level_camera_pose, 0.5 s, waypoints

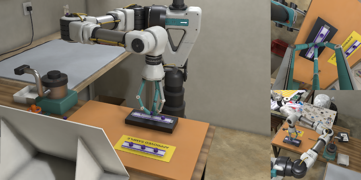R 65 564 1003, 0 100 0, -38 0 -93, 11, tips 0 -12 199, 10 6 199, -11 7 198. Camera 628, 0 42 91, 100 0 0
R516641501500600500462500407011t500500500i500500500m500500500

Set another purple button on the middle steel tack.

R516644501500600500462500407000t500504499i494497497m506497499
